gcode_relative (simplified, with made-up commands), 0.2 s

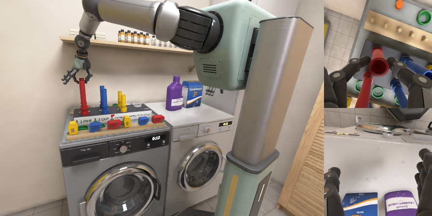R 325 -351 211, 0 0 -100, 0 100 0, 126, tips 0 -75 145, 23 74 147, 0 74 147, -23 74 147. L 746 439 252, 34 4 -94, 9 -100 -1, 26, tips 0 23 146, 23 -93 137, 0 -20 147, -23 -93 136. Base. Camera -304 613 409, 75 -58 -30, -59 -80 6

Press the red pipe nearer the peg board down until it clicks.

T2 G91 G1 X-0.1 Y-0.1 Z0.8 A0.0 B0.0 C-0.2 S27.0
T2 M100 (thumb) 0.0 1.2 0.3
